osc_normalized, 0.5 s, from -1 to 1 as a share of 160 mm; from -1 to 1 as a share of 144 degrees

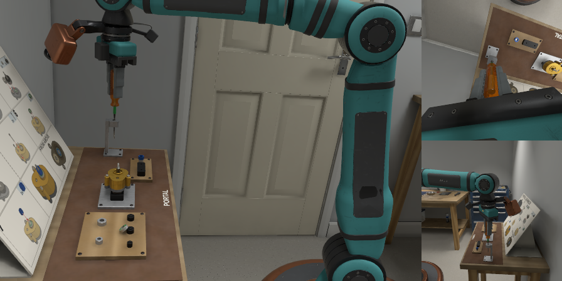R 675 -208 162, 0 0 -100, -44 90 0, 19. Camera 691 760 433, -24 -90 -36, -97 22 11

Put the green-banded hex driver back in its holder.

[0.003, 0.000, -0.046, 0.000, 0.000, 0.000, 0.99]
